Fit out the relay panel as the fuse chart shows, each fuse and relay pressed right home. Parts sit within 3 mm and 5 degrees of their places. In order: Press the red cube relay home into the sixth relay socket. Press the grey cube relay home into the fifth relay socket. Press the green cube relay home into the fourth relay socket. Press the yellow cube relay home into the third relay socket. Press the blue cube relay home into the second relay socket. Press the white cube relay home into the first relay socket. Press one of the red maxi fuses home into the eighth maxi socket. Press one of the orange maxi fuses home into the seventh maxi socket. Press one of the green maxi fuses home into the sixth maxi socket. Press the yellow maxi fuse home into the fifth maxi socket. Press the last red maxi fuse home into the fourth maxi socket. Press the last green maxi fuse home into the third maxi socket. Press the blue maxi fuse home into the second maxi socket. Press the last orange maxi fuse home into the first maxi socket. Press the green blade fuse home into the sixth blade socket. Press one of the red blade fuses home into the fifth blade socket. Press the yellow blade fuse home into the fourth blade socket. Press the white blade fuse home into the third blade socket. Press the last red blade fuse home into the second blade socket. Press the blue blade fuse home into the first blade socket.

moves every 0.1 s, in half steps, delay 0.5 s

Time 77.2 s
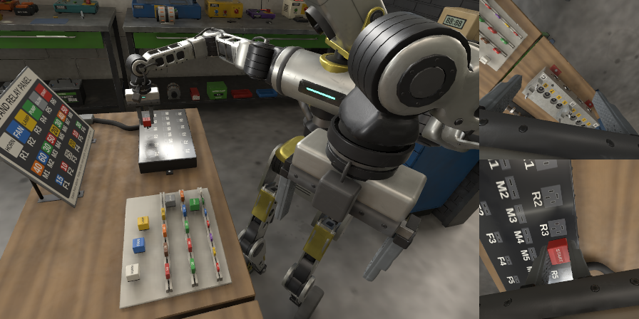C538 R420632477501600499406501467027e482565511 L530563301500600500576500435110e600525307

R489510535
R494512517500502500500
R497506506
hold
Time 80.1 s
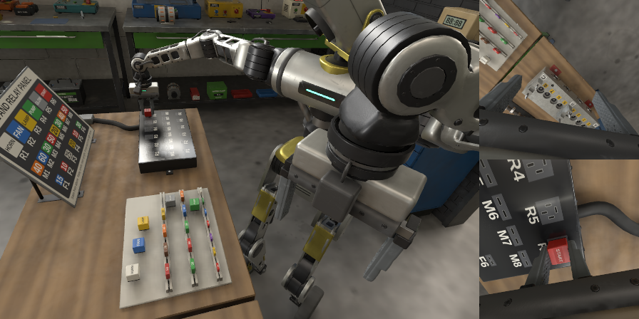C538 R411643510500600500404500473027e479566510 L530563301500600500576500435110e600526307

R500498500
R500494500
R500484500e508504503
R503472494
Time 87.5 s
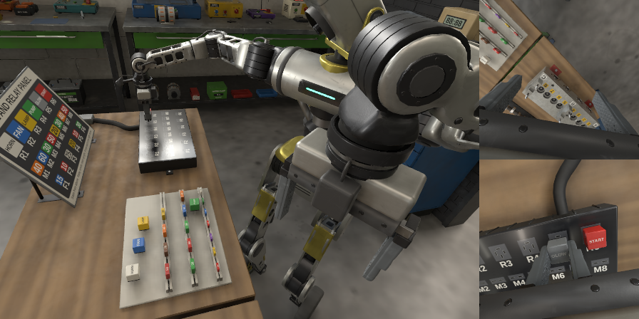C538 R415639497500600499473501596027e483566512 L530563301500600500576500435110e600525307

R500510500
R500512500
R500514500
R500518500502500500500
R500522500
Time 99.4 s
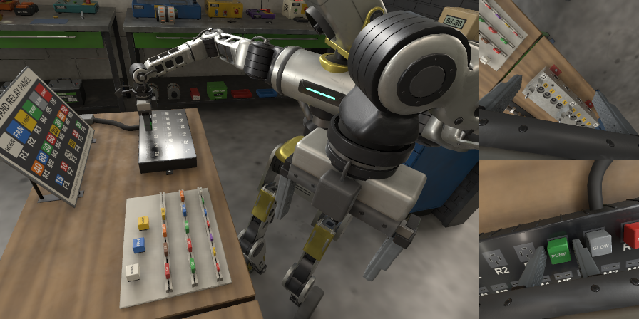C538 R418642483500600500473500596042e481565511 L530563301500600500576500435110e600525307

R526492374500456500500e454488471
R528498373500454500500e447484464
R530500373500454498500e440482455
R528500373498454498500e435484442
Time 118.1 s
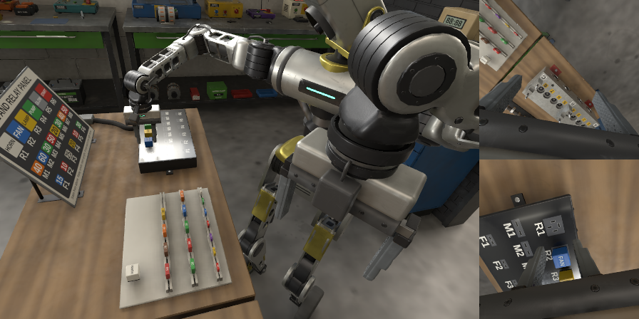C538 R427636449500600500404500473042e470560503 L530563301500600500576500435110e600525307

R522500376e458482385
R522498376e470486387
R522500376
R521500378
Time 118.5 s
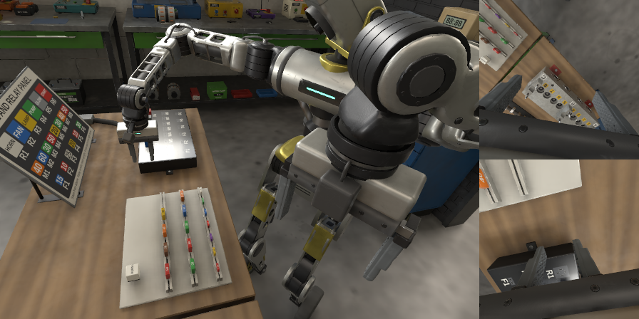C538 R433635418500600501404500473042e456557486 L530563301500600500576500435110e600525307

R522500376498500500500
R522500376
R521500378
R521502380
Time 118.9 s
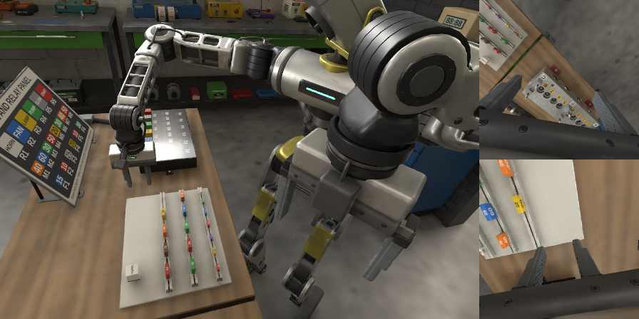C538 R438634390500600501404500473042e446554461 L530563301500600500576500435110e600525307

R519510392
R515520407
R510530433
R506534456
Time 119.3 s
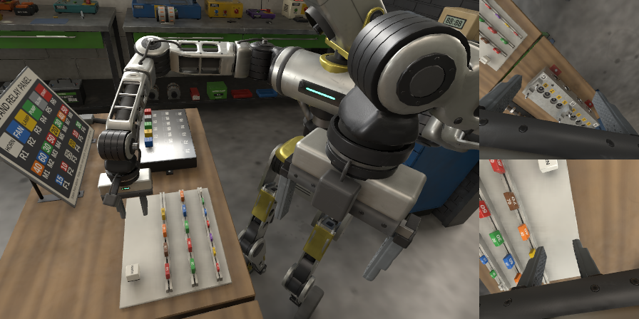C538 R443635363501600500404501473042e446555434 L530563301500600500576500435110e600525307

R501530478
R499522492
hold
R498504500
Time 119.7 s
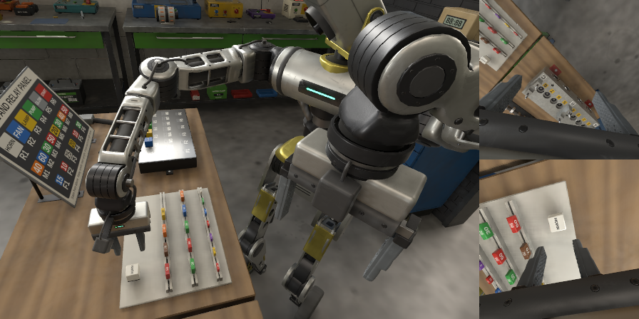C538 R447638340501600500404501473042e455561410 L530563301500600500576500435110e600525307

hold
hold
R500512498
R501524496
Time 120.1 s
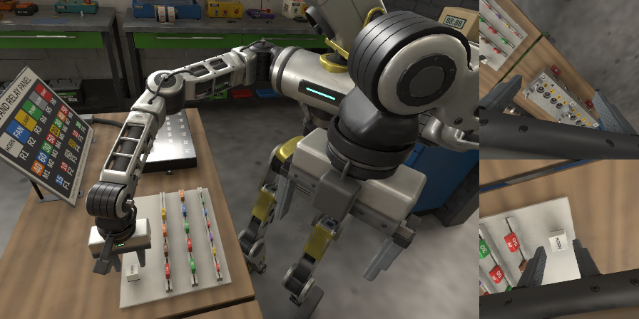C538 R448644336501600500404501473042e460566403 L530563301500600500576500435110e600525307

R502530498
R502528500
R500518500
R500510500
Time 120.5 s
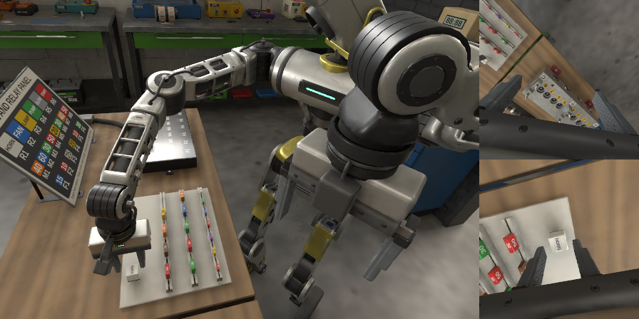C538 R447644335500600500404500473042e460566403 L530563301500600500576500435110e600525307

R498504500
hold
R500500500
R500500500500500500460
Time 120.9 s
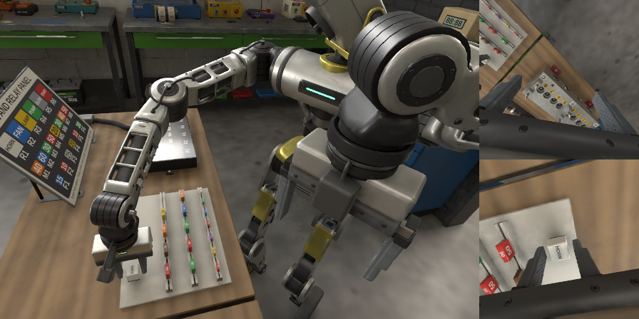C538 R448650335500600500404500473042e462570401 L530563301500600500576500435110e600525307

R500500500500500500460
R500500500500500500460
R500500500500500500490
R500500500500500500490
R500500500500500500490
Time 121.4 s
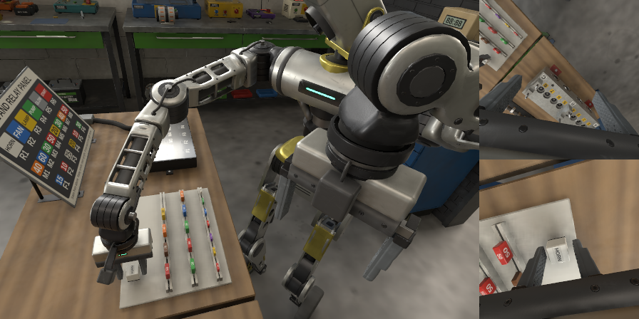C538 R448651335500600500404500473042e463571401 L530563301500600500576500435110e600525307

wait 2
R500486500
R500466502
R495442518
R494428540
R487440575e447444577
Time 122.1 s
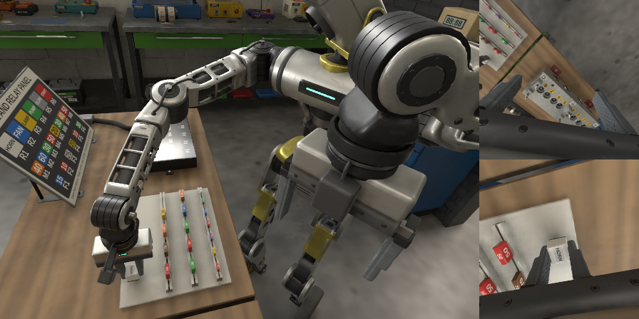C538 R448651335500600500404500473027e463571401 L530563301500600500576500435110e600525307

R483464609
R480484626
R479494630
R479500630
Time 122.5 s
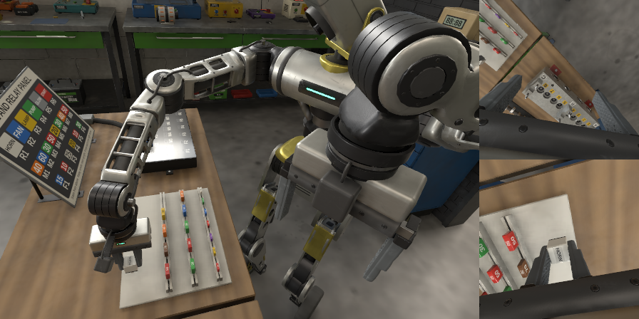C538 R447644336500600500404500473027e459566404 L530563301500600500576500435110e600525307

R479500630
R479502630
R480502628e513496623
R480502628
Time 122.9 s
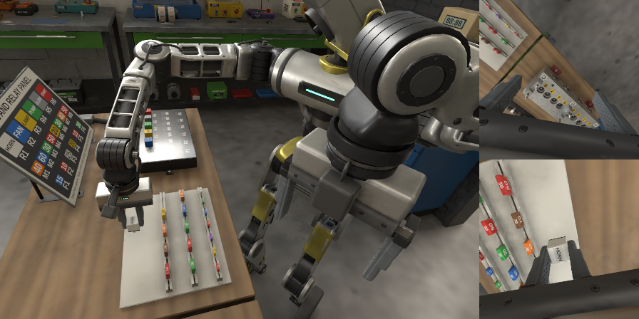C538 R444634358500600499404499473027e448556426 L530563301500600500576500435110e600526307

R480502628
R480502628
R480500624
R482502615
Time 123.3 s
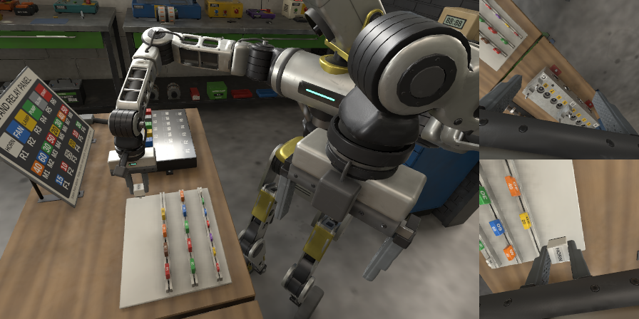C538 R439634390500600499404500473027e445555455 L530563301500600500576500435110e600526307

R484506601
R486510581
R489512563
R493514537
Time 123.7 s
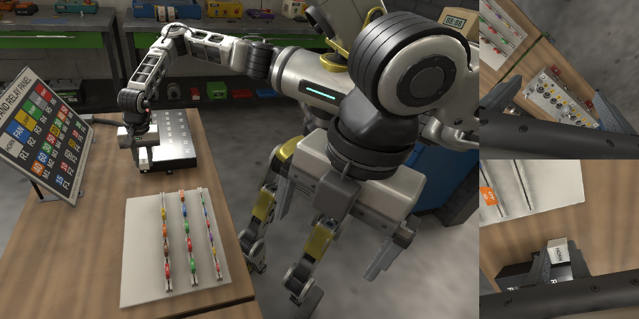C538 R434634419500600499404500473027e453556481 L530563301500600500576500435110e600525307

R498514516
R499510504
hold
hold
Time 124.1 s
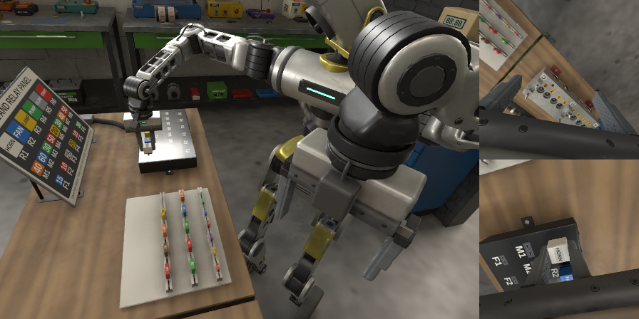C538 R431636438500600499404500473027e465559498 L530563301500600500576500435110e600525307

hold
R500504500
R498508500
R498512500
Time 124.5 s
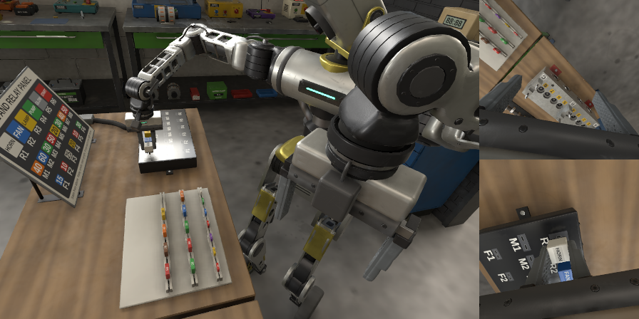C538 R430638443500600500404500473027e467560500 L530563301500600500576500435110e600525307

R500512500
R502514500
R502518500
R500522500
R500524500
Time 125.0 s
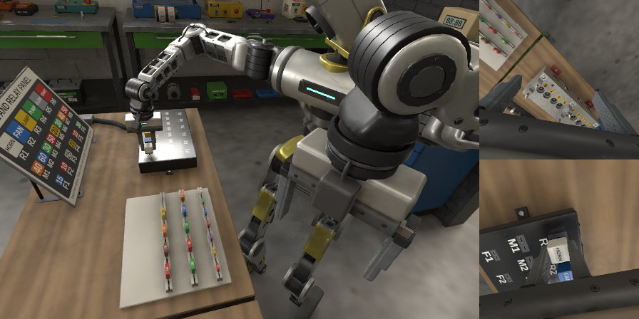C538 R430640443500600500404500473027e467560500 L530563301500600500576500435110e600525307

hold
hold
R502510500
R502504500
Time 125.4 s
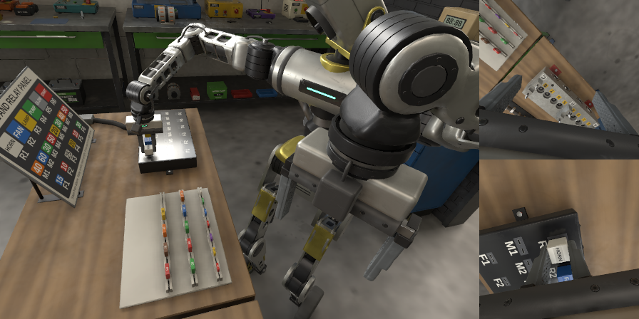C538 R430642443500600500404500473027e466559499 L530563301500600500576500435110e600525307

hold
hold
R500502500500500500515
hold
R500500500
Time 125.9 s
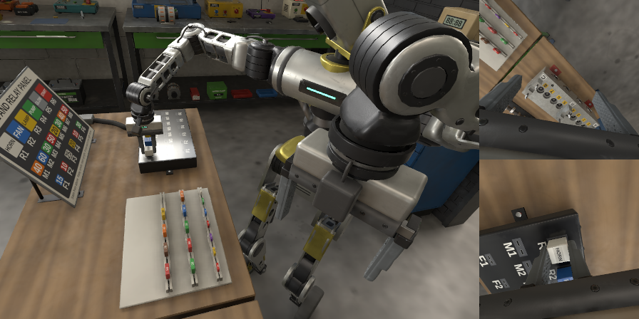C538 R430643443500600500404500473027e465559499 L530563301500600500576500435110e600525307

hold
R500498500
R500496500
R500484500
R503472496
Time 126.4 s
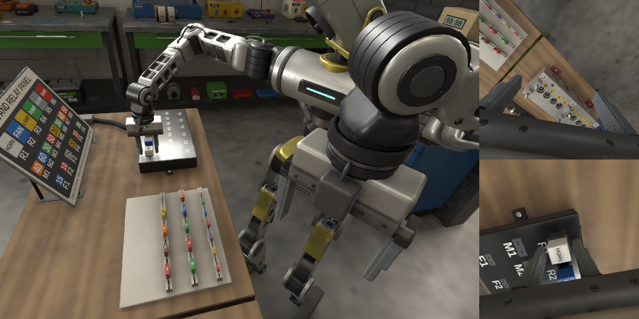C538 R430643443500600500404500473042e465559499 L530563301500600500576500435110e600525307

R511462477
R525458455500500500480
R541470427
R552486404
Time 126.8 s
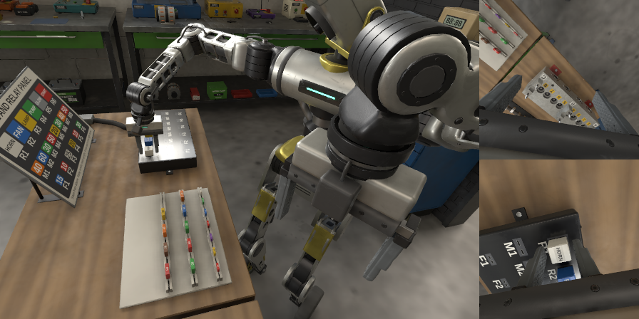C538 R430642443500600500404500473042e466559499 L530563301500600500576500435110e600525307

R558496393
R558500393e442482411 Le502500500
R558500393
R558498393
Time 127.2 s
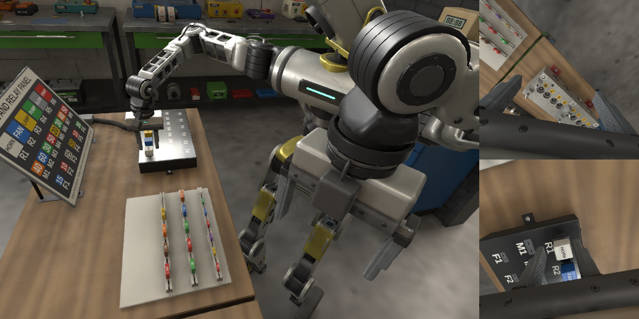C538 R433634438500600500404500473030e466559499 L530563301500600500576500435110e600525307

R562502394
R558500393
R558500393e485492379
R558500393e495492376 Le500500500
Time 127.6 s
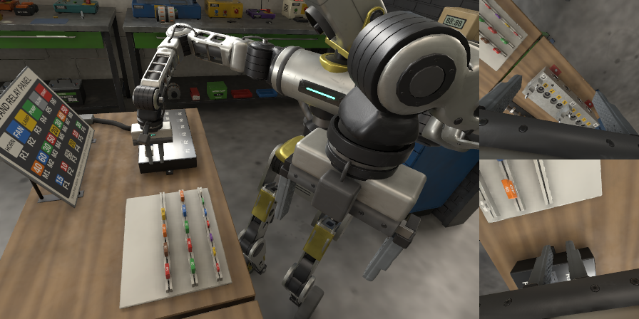C538 R444633418500600500404500473022e454557483 L530563301500600500576500435110e600525307

R557500395e507500378
R557506399e517504383
R549518410
R541528425
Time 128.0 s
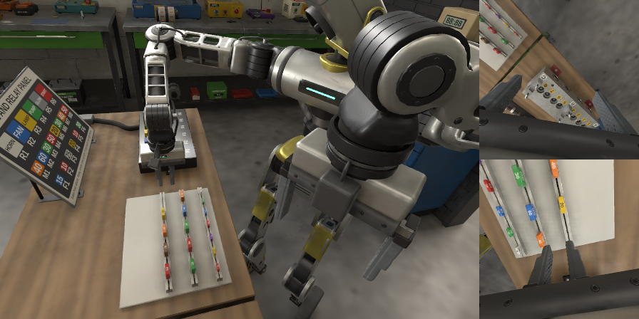C538 R458633391500600500404500473022e446554458 L530563301500600500576500435110e600525307

R527538449
R516540470
R508534485
R501522496
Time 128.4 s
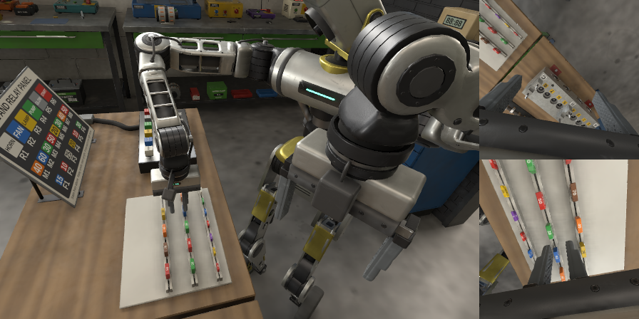C538 R471633368500600501404500473022e447553431 L530563301500600500576500435110e600525307

R498510500
hold
hold
R500512500
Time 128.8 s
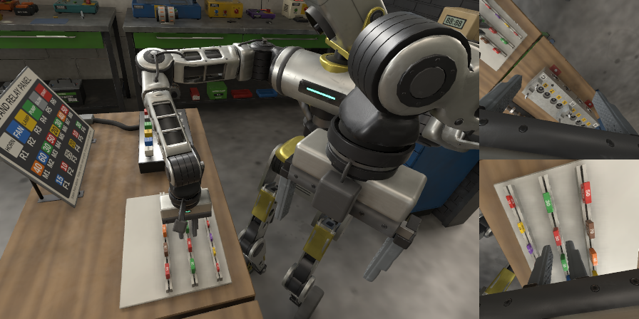C538 R478641356500600500404500473022e451559417 L530563301500600500576500435110e600525307

R502524500
R502530500
R500526500
R500518500
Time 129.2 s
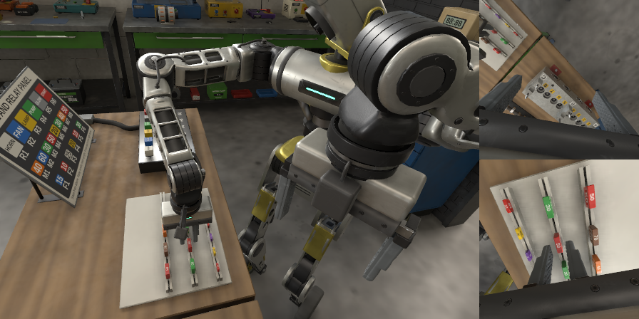C538 R478644355500600500404500473022e452560416 L530563301500600500576500435110e600525307

R500510500
hold
hold
R500500500500500500478
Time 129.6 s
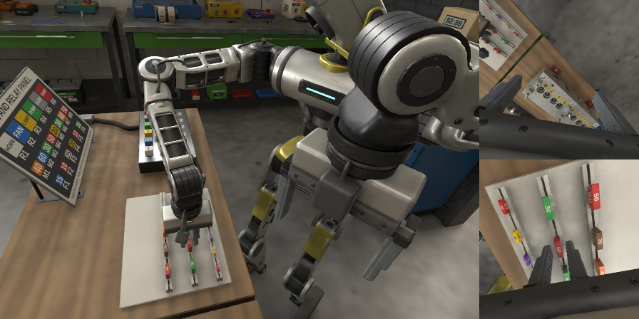C538 R478648355500600500404500473022e452563415 L530563301500600500576500435110e600525307

hold
hold
hold
hold
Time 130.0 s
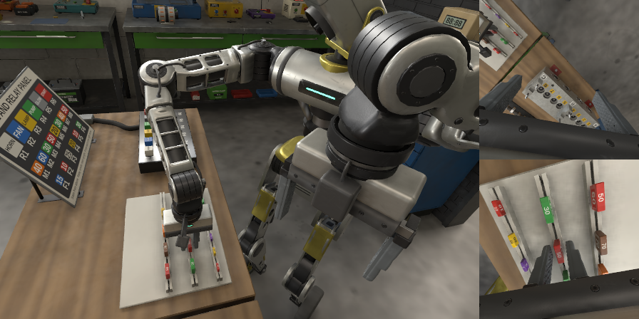C538 R478651355500600500404500473022e453564415 L530563301500600500576500435110e600525307

hold
R500484500
R497466504
R493444519
R488432543
R475444579
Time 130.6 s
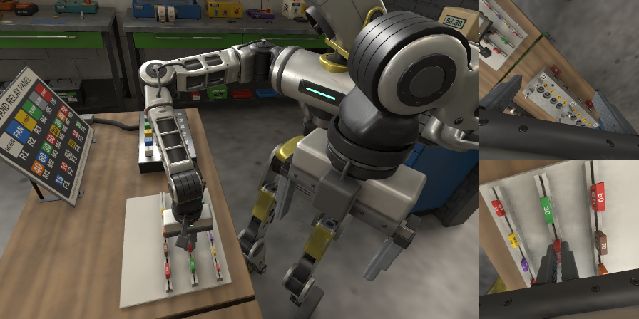C538 R478651355500600500404500473008e453564415 L530563301500600500576500435110e600525307

R464468610e470470611 Le498500500
R461488622
R460498624
R460500626
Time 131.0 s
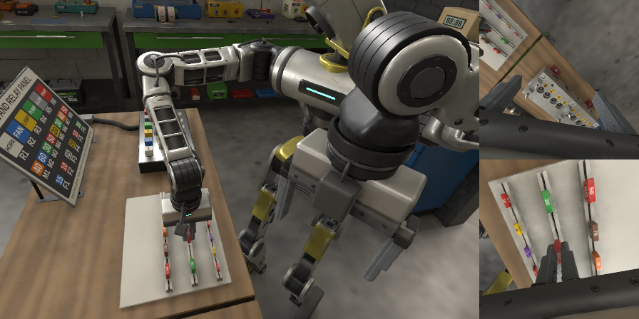C538 R478644357500600500404500473008e451560418 L530563301500600500576500435110e600525307

R460502628
R460502626
R460500626
R460502626
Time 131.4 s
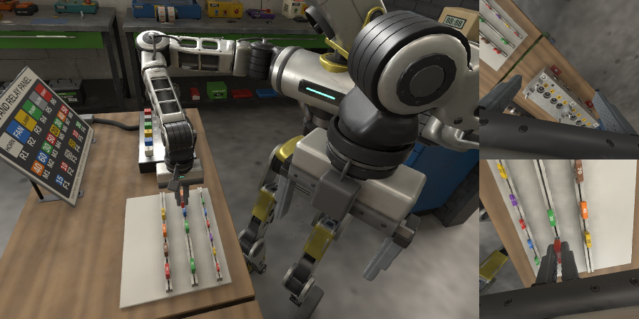C538 R469635382500600499404500473008e445554441 L530563301500600500576500435110e600525307

R460502626
R458500625e598526607
R460500626e602524591
R460502624e597518570
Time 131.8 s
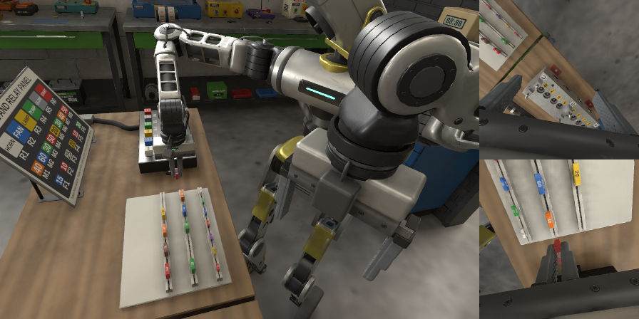C538 R460635410500600499404500473008e450556474 L530563301500600500576500435110e600525307

R460502626e589512553
R458500625e579510540
R458500625502500500500e565506527
R460500624e552502519
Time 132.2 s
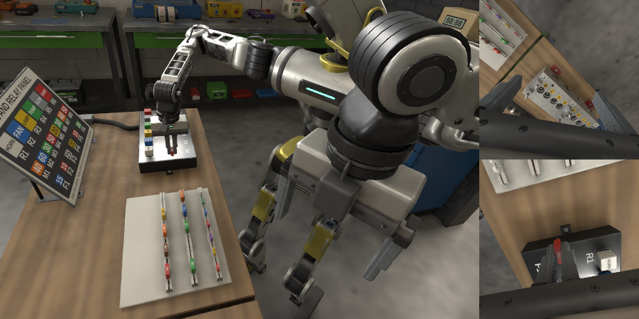C538 R451635437500600499404500473008e469561502 L530563301500600500576500435110e600525307

R460500624e538498514
R458500623e523500507
R459500621e514500504
R464502612e502502500
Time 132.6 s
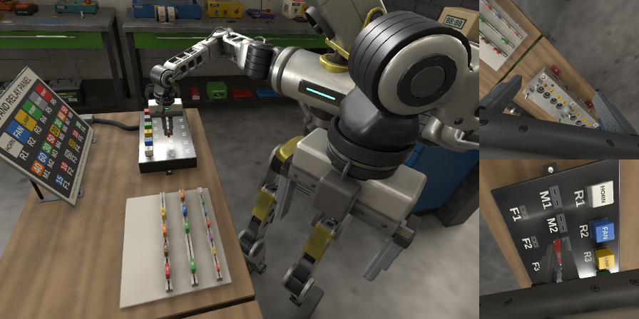C538 R442635465500600499404500473008e490564515 L530563301500600500576500435110e600525307

R468506598e490504497
R473508579e484504496
R479512560e485508494
R487514535e489508494
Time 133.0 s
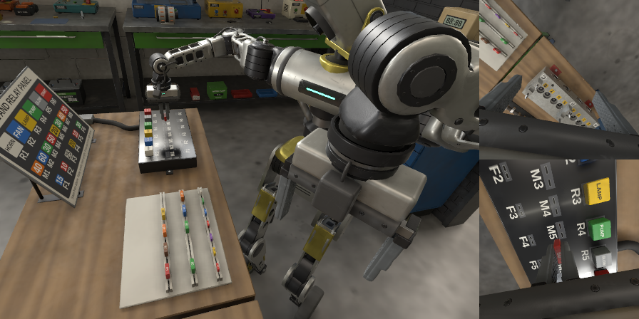C538 R433635493500600499404500473008e499564519 L530563301500600500576500435110e600525307

R492516513
R497512504
hold
hold
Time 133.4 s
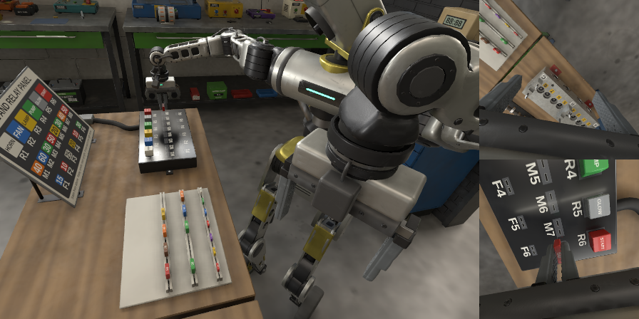C538 R428636512500600499404500473008e498565518 L530563301500600500576500435110e600525307

R500502500
R498506500
R498510500
R500514498
